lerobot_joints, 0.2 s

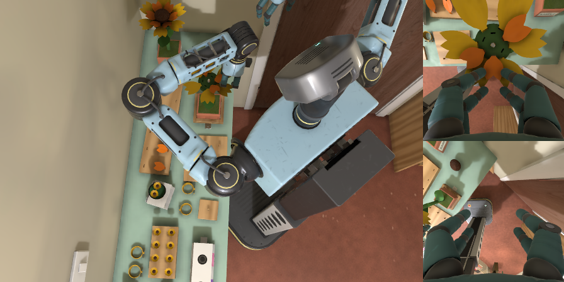R joints 127 64 -107 118 -69 97 -36, 397 -247 353, 1 0 -100, -1 -100 0, 74, tips 19 -45 131, 19 45 131, -19 45 131, -19 -45 131. L joints 99 14 -88 114 96 -96 -124, 335 -11 277, 8 9 -99, 72 -69 -1, 23, tips 19 19 131, 19 -20 131, -19 -17 131, -19 19 131. Torso joints 759. Base. Camera -39 364 1284, 23 -19 -95, -63 -78 0
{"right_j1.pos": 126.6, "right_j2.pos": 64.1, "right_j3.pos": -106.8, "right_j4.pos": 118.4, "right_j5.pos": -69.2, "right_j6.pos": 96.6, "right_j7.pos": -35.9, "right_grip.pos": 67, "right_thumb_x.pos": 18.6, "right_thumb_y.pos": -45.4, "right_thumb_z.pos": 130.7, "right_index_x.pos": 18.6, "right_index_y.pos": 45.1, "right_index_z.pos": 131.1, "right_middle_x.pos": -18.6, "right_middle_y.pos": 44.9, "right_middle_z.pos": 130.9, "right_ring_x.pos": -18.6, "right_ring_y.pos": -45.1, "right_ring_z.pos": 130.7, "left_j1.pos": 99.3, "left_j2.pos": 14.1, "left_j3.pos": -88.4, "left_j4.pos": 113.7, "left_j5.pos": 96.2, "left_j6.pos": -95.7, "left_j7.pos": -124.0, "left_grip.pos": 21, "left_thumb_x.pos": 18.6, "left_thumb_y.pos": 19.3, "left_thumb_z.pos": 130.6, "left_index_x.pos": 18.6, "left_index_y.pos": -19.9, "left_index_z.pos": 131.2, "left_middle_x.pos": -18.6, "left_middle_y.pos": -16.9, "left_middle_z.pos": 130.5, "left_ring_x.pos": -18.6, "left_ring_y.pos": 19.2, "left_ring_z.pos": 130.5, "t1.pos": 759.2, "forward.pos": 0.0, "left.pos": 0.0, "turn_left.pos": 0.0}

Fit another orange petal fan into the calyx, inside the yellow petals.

{"right_j1.pos": 126.6, "right_j2.pos": 64.0, "right_j3.pos": -106.8, "right_j4.pos": 118.4, "right_j5.pos": -69.2, "right_j6.pos": 96.5, "right_j7.pos": -35.9, "right_grip.pos": 67, "right_thumb_x.pos": 18.6, "right_thumb_y.pos": -46.2, "right_thumb_z.pos": 130.6, "right_index_x.pos": 18.6, "right_index_y.pos": 46.0, "right_index_z.pos": 131.0, "right_middle_x.pos": -18.6, "right_middle_y.pos": 45.8, "right_middle_z.pos": 130.9, "right_ring_x.pos": -18.6, "right_ring_y.pos": -45.9, "right_ring_z.pos": 130.7, "left_j1.pos": 99.2, "left_j2.pos": 14.0, "left_j3.pos": -88.6, "left_j4.pos": 113.7, "left_j5.pos": 95.9, "left_j6.pos": -95.7, "left_j7.pos": -123.8, "left_grip.pos": 7, "left_thumb_x.pos": 18.6, "left_thumb_y.pos": 18.5, "left_thumb_z.pos": 131.1, "left_index_x.pos": 18.6, "left_index_y.pos": -17.9, "left_index_z.pos": 130.0, "left_middle_x.pos": -18.6, "left_middle_y.pos": -16.8, "left_middle_z.pos": 130.6, "left_ring_x.pos": -18.6, "left_ring_y.pos": 19.1, "left_ring_z.pos": 130.2, "t1.pos": 759.2, "forward.pos": 0.0, "left.pos": 0.1, "turn_left.pos": 0.0}
